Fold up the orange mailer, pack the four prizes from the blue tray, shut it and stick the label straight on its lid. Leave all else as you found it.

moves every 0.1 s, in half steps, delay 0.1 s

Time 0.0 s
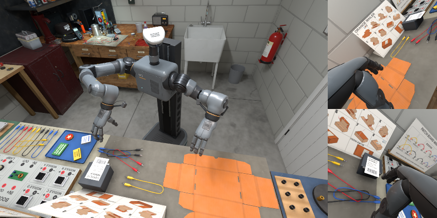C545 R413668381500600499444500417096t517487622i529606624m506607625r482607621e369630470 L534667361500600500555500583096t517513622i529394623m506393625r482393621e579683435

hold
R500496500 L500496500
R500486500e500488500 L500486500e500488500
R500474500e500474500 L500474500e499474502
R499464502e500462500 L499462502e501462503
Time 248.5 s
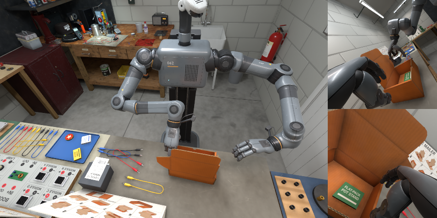C545 R499679357500600500472500404068t517504624i527589625m506589624r487540567e428651419 L579673346442581489579559515035t517479623i526428624m506427624r485427621e643621432

R406494528500514500500
R406496528500516500500 L500500500
R405500527502518501500 L502500501
R402504527502520501500m500501500
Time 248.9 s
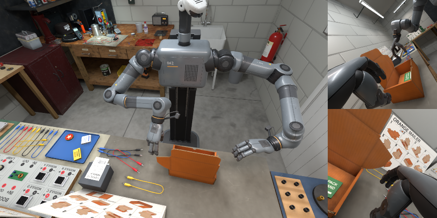C545 R479677363501600500461500408068t517504624i527589625m506589624r487540567e414649432 L578673346442581489579559515035t517479623i526428624m506427624r485427621e643621432

R399506528501522503500e449470570
R399506528501524503500e452464572
R401506529500524500500e458460573
R401506529500524500500t500499500i500501500e462456575
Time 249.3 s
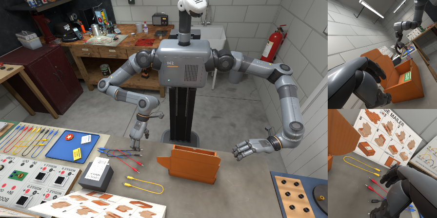C545 R457679369500600500446500416069t517504624i527589625m506590624r487540567e403643448 L579673346442581489579559515035t517479623i526428624m506427624r485427621e643621432

R399508528502524501500e468452572
R399506528502524501500m500501500e472446570
R398506530499524502500
R400506531499524502500
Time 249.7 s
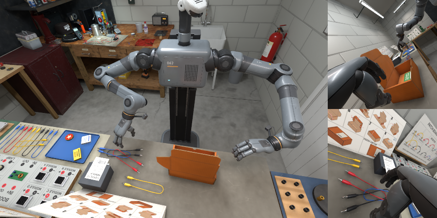C545 R435680375501600500432501427070t517503624i528590625m506590624r487540567e396633464 L579673346442581489579559515035t517479623i526428624m506427624r485427621e643621432

R398506530502522501500
R399506528502522501500t500499500i500501500
R399506528499524502500
R399506528499524502500m500501500
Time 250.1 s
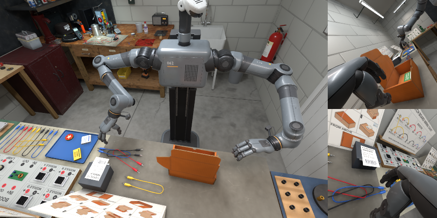C545 R413681382501600500420501439071t517503624i528590625m506590624r487540567e393621478 L579673346442581489579559515035t517479623i526428624m506427624r485427621e643621432

R398506530502524501500
R400506531502524501500e508496540
R398506530499524502500e509500531 L498500499
R401510529499522502500e509506524
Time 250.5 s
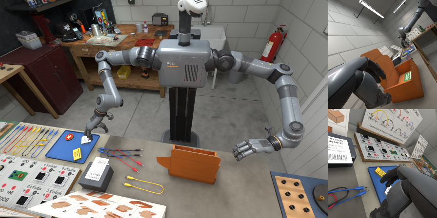C545 R391683388501600500411501455072t517503624i528591625m506591624r487540567e395618487 L579673346442581489579559515035t517479623i526428624m506427624r485427621e643621432

R408522524501520503500e505506515
R416534519501516503500
R422540516502514501500
R428538515500512500500
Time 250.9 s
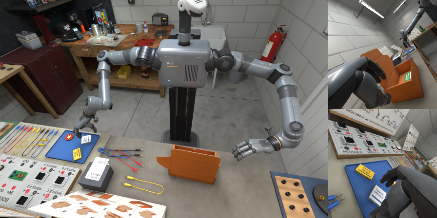C545 R371688393501600500405501468072t517503624i528591625m506591624r487540567e396619491 L578673346442581489579559515035t517479623i526428624m506427624r485427621e643621432

R457524509499508502500
R486508503 L502500501
hold
R503498499
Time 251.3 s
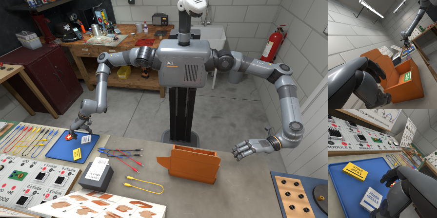C545 R363692395500600500404500472072t517503624i528591625m506591624r487540567e397622490 L578673346442581489579559515035t517479623i526428624m506427624r485427621e643621432

hold
hold
R503534502e500508496
R508562502e502524489
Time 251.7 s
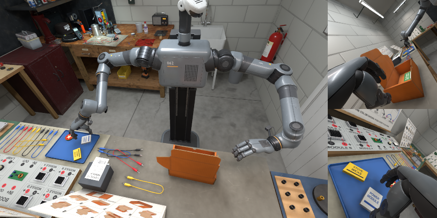C545 R363693395500600500404500472072t517503624i528591625m506591624r487540567e397622490 L579673346442581489579559515035t517479623i526428624m506427624r485427621e643621432

R504558500e503528490
R501538498
R500520500
R501506503
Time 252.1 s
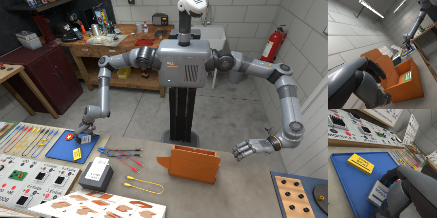C545 R364704395500600500404500472072t517503624i528591625m506591624r487540567e397627488 L579673346442581489579559515035t517479623i526428624m506427624r485427621e643621432

hold
Rt500502500i500498500m500497501
Rt500507500i499492500m500491501
Rt500511500i499489500m500488501
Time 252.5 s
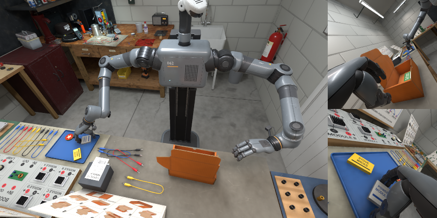C545 R364704395499600500404499472070t517503624i527590625m506591624r487540567e397627489 L579673346442581489579559515035t517479623i526428624m506427624r485427621e643621432

Rt500511500i499489500m500488500 L498500499
Rt500510500i499489500m500488500
Rt500500499i500499500m500500499
Rt501507499i500498499m500499499r500500498
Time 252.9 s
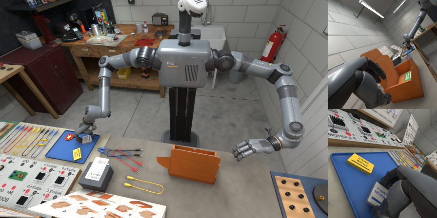C545 R364704395499600500404499472052t517511624i527579625m506580625r487540567e397627489 L579673346442581489579559515035t517479623i526428624m506427624r485427621e643621432

Rt501514499i500496499m500497499r500500497
R500504500t501516499i500494499m500494499
Rt501517498i499490499m500492499r500500497
Rm500491499r500500497
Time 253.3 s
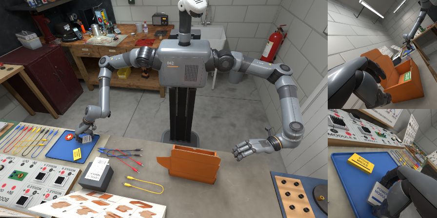C545 R364704395500600500404500472051t516513624i527581624m506581624r487540564e397627489 L579673346442581489579559515035t517479623i526428624m506427624r485427621e643621432

Rr500500497
Rr500500497
R499502502
R499490502r500501497
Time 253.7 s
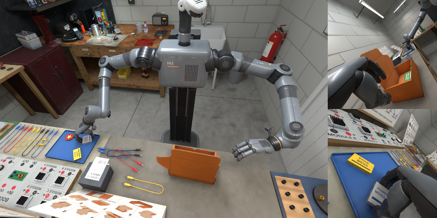C545 R364704395500600500404500472051t516513623i527580624m506580624r487540560e397627489 L579673346442581489579559515035t517479623i526428624m506427624r485427621e643621432

R500472500
R500438500
R504416500r500501498
R529428494500494500500e497464510
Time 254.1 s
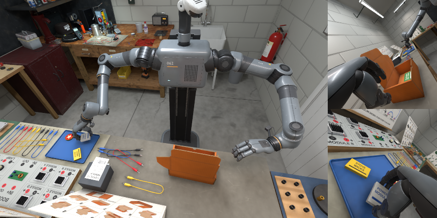C545 R364697395500600500404500472051t516513623i527580624m506580625r487541558e397624490 L578673346442581490579559515035t517479623i526428624m506427624r485427621e643621432

R557452487501488498500e497474505 L502500501
R568466485501486498500e498488499
R571470482500486500500e498490496
R583478478500482500500e495488490
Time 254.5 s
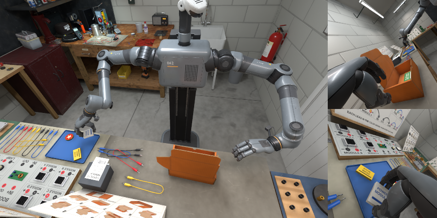C545 R376684392500600500407500464051t516513623i527580624m506580625r487542556e396618492 L579673346442581489579559515035t517479623i526428624m506427624r485427621e643621432

R597490475500478500500e492490479
R602494470500478500500e489490468
R602494470501476498500e489490461
R602494470501476498500e489496456 L500500500
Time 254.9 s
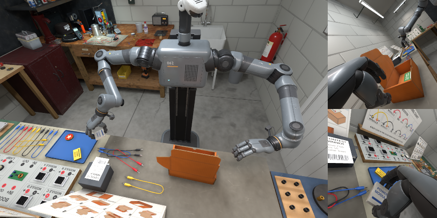C545 R397682387499600500413499450051t516513623i527580624m506580625r487542556e395616487 L579673346442581489579559515035t517479623i526428624m506427624r485427621e643621432

R602494470501476498500e491510453
R601494472499478497500e496526449
R602496470498478499500e500542446 L498500499
R602496470500476500500
